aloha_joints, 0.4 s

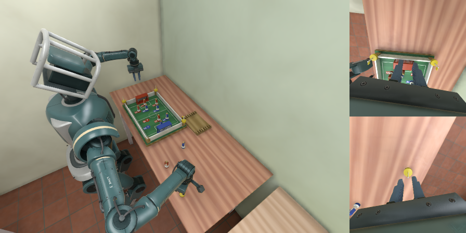R joints 75 97 -90 114 -94 76 -105, 313 -472 86, 0 0 -100, -84 -54 0, 23. L joints 101 68 -96 94 95 -94 108, 458 395 204, 0 -1 -100, 99 -14 0, 25. Torso joints 389. Base. Camera 100 -703 925, 38 58 -72, 84 -54 1
[1.764, 1.192, -1.670, 1.646, 1.655, -1.643, 1.885, 0.23, 1.316, 1.701, -1.576, 1.991, -1.645, 1.326, -1.836, 0.21, 0.389, 0.000, 0.000, 0.000]

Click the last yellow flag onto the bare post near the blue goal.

[1.764, 1.192, -1.670, 1.646, 1.655, -1.643, 1.885, 0.23, 1.290, 1.690, -1.599, 1.984, -1.664, 1.279, -1.762, 0.21, 0.389, 0.000, 0.000, 0.000]
